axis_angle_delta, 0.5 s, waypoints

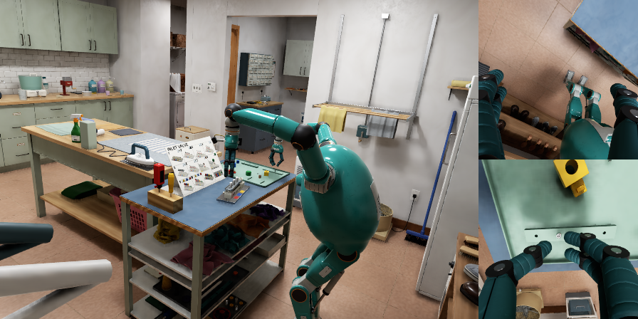R 443 -558 894, 1 0 -100, 98 -22 1, 15, tips 0 -17 146, 12 15 147, -12 15 146. L 398 426 1156, 0 0 -100, 35 -94 1, 126, tips 0 75 145, 12 -74 147, -12 -74 147. Base. Camera -93 1633 1597, 33 -90 -29, -93 -37 7

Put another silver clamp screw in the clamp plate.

right position: 0.1 0.3 -4.2; rotation: 0.38 0.62 -0.69 0.7; gripper: 1.5; thumb: 0.0 0.0 0.0; index: 0.0 0.0 0.0; middle: 0.0 0.0 0.0
left position: 0.0 0.0 0.0
base: 0.0 0.0 0.0
